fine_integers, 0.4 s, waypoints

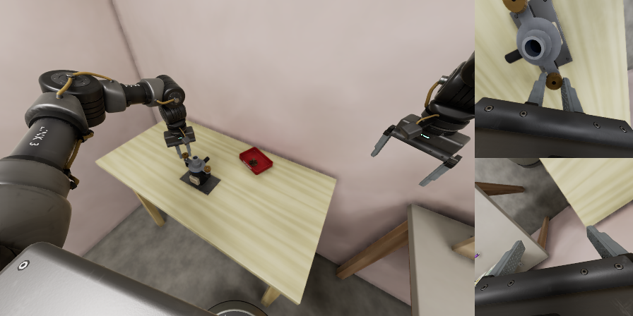R 558 -282 331, 0 0 -100, 64 77 0, 110. L 596 411 138, 0 0 -100, -62 79 0, 27. Base. Camera 128 25 675, 68 21 -71, 30 -95 0
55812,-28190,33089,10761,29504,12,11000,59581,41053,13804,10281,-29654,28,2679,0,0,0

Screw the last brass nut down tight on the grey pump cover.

55812,-28175,33067,10761,29504,13,11000,59529,41042,12803,10282,-29654,28,1706,11,0,1
